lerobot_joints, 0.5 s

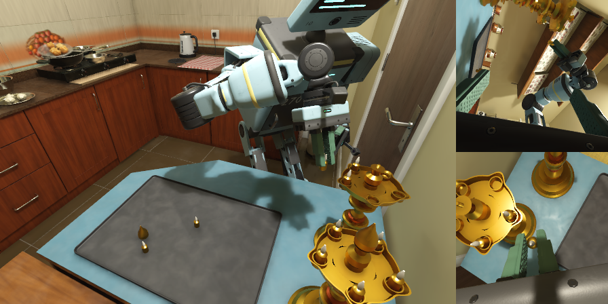R joints 116 53 -64 112 -107 99 57, 551 -280 272, 46 -3 -89, -7 -100 -1, 14. L joints 10 10 -32 130 -103 24 -153, 348 -37 122, 54 -82 21, 2 26 96, 110. Torso joints 379. Base. Camera 858 -633 578, -77 31 -56, 38 93 -1
{"right_j1.pos": 116.5, "right_j2.pos": 53.5, "right_j3.pos": -63.6, "right_j4.pos": 112.4, "right_j5.pos": -106.7, "right_j6.pos": 99.1, "right_j7.pos": 57.5, "right_grip.pos": 13, "left_j1.pos": 9.5, "left_j2.pos": 10.2, "left_j3.pos": -31.7, "left_j4.pos": 130.2, "left_j5.pos": -103.1, "left_j6.pos": 24.3, "left_j7.pos": -153.3, "left_grip.pos": 100, "t1.pos": 378.5, "forward.pos": 0.0, "left.pos": 0.0, "turn_left.pos": 0.0}

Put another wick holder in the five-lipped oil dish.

{"right_j1.pos": 122.5, "right_j2.pos": 34.9, "right_j3.pos": -65.6, "right_j4.pos": 97.5, "right_j5.pos": -109.6, "right_j6.pos": 103.2, "right_j7.pos": 60.0, "right_grip.pos": 0, "left_j1.pos": 9.5, "left_j2.pos": 10.2, "left_j3.pos": -31.6, "left_j4.pos": 130.2, "left_j5.pos": -103.1, "left_j6.pos": 24.3, "left_j7.pos": -153.3, "left_grip.pos": 100, "t1.pos": 378.5, "forward.pos": -0.1, "left.pos": 0.0, "turn_left.pos": 0.0}
